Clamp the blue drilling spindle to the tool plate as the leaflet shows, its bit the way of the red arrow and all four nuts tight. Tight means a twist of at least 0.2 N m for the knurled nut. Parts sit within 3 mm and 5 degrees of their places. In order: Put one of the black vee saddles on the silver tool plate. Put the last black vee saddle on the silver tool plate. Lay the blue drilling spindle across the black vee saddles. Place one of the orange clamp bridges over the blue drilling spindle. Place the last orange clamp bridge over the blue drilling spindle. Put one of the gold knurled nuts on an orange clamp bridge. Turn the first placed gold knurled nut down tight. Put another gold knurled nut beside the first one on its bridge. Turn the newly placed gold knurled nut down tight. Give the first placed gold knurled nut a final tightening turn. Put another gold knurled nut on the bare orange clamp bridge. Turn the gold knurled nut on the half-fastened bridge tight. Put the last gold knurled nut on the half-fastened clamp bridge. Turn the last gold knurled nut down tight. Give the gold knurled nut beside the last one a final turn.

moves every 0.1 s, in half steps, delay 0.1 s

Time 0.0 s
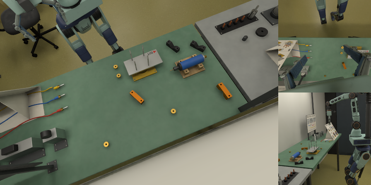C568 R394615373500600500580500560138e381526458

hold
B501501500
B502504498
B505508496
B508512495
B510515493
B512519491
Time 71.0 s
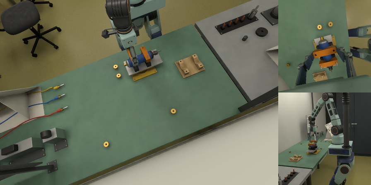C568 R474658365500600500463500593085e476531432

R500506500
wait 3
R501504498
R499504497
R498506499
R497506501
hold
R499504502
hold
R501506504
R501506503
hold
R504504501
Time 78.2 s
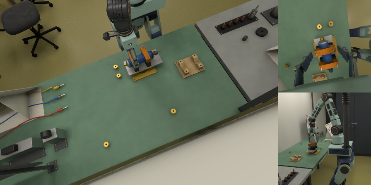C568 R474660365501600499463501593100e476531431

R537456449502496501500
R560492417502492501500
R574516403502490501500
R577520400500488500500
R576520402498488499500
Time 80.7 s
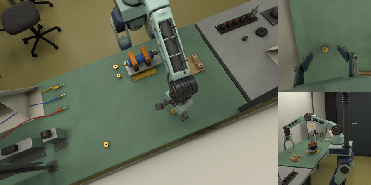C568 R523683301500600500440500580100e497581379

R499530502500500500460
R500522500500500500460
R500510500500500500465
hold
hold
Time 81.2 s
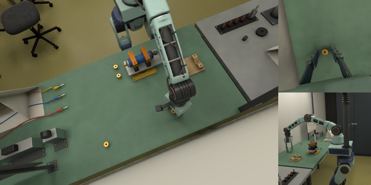C568 R523689301500600500440500580042e497584378

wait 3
R500500500500500500460
R500500500500500500460
R500500500500500500460
R500500500500500500464
hold
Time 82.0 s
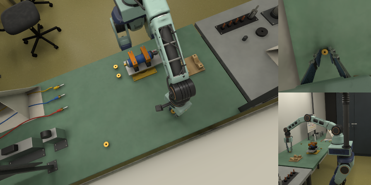C568 R523689301500600500440500580025e497584378

hold
hold
hold
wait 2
R500484500
R500464500
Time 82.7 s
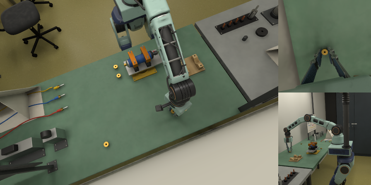C568 R523689301500600500440500580024e497584378

R499438504501496498500
R492420510501490498500e495452521
R480408527500482500500e486428533
R470406545502476501500
R456418565502472501500
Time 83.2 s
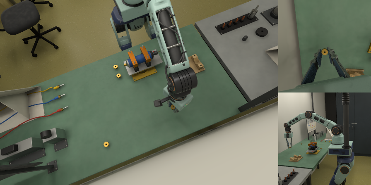C568 R521672304501600499434501575024e495572383

R443438580502470501500
R437458590502470501500
R435470596502470501500
R435476596502470501500
R435476596502470501500
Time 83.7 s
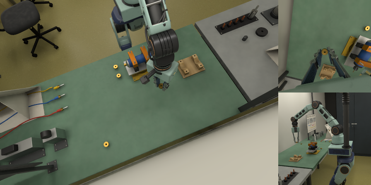C568 R506657326501600499416501555024e484547402

R432476597504470501500
R432476597504470501500
R435476596502472501500
R435478596503472499500
R435478596503472499500
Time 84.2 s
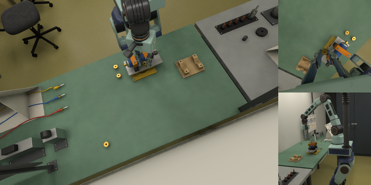C568 R488650352500600499404501530024e475533426

R438478587504474501500
R458486560503484503500
R479498529502494501500
R489504513502498501500
R489504513e489500507
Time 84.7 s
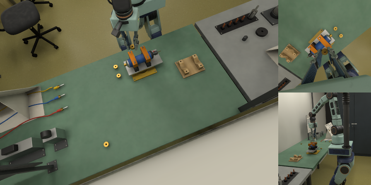C568 R476646371500600500401500512024e475528444

R491502514e482498509
R489500513500498500500e483498511
R489502513e485500512
R491502514e487500512
R492506512e485500507
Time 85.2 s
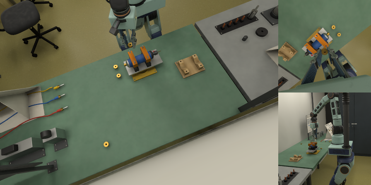C568 R473647374500600500401500510024e471527447

R495516507e476502496
R499522504
R500514500
hold
hold
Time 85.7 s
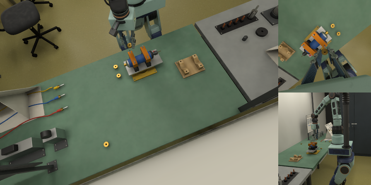C568 R472650376500600500401500511024e467528446

hold
R498502499
R497504497
R498506493
R499506491
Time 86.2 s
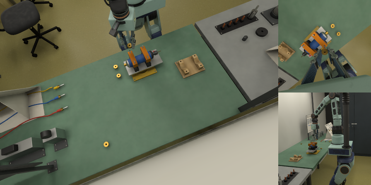C568 R472651376500600500401500510024e466528446

R496506492
R496506492
R498508493
R498508495
R497508497
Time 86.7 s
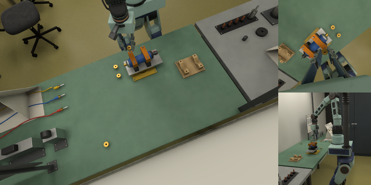C568 R471652374500600500401500510024e462529443

R499510497
R501512498
R502510501
R500510500
R500510500
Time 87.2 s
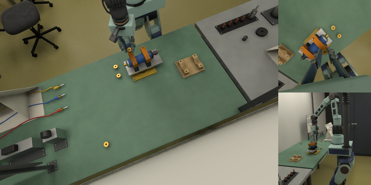C568 R471655373500600500401500510024e459530440

R500510500
R500510500
R500508500
hold
hold
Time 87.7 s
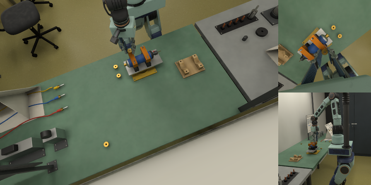C568 R471657373500600500401500510024e458531439

R498504499500544500500
R498504499500590500500
R500504500500608500500
R500504500500610500500
R501504498499610502500
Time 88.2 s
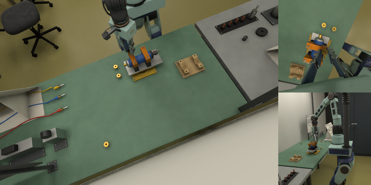C568 R471657373501600500425500567024e461530439

R501504498499612502500
R501504498500610500500
R501504498500610500500
R501504496500610500500
R501504496500612500500
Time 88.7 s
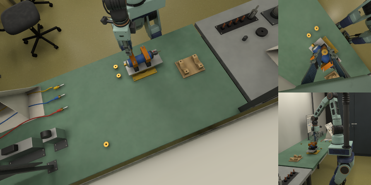C568 R471657374500600500518500598024e466529439

R501502496500612500500
R501502496500610500500
R502502494500612500500
R500502494500612500500
R500502494500612500500
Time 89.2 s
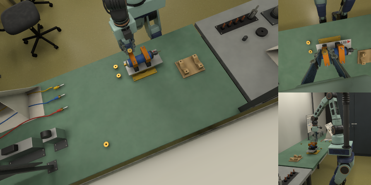C568 R471658374500600500594500535024e469529439

R500502494498612499500e499500497
R500502494497610501500
R498502493499610502500
R498502495499612502500
R498502495497610501500
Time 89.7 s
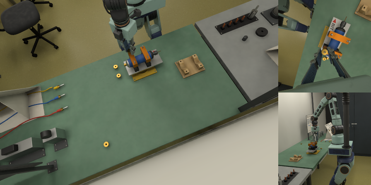C568 R471658374500600501579500438024e470529438

R498502495497610501500
R498502495499610502500
R498502495500612500500
R497502497499612502500
R497502497499612502500
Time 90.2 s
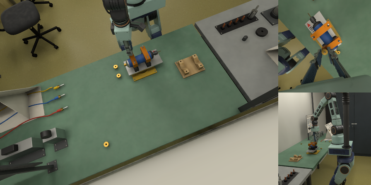C568 R471658373501600500488501401024e472529438

R497500497499610502500
R497500497500610500500
R496500499500604500500
R498500499499574502500
R498500499499540502500
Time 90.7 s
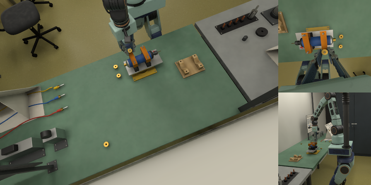C568 R471658373501600500411501454024e473529438

R498500499500524500500
R498500499500520500500
R498500499500520500500
R498500499500520500500
R498500499500520500500
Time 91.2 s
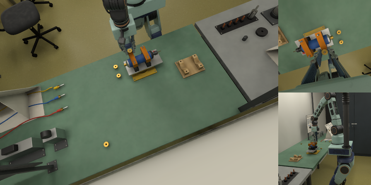C568 R471658373501600500403501474024e474529438

R498500499500518500500
R498500499500518500500
R498500499500520500500
R498500499500520500500e513500498
R498500499500514500500
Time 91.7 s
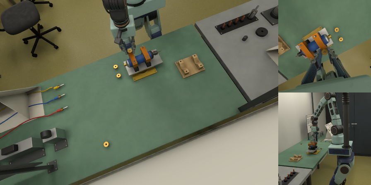C568 R471658373501600500400501492024e474529438

hold
hold
R498500499500456500510
R498500499500410500500
R500500500500392500500
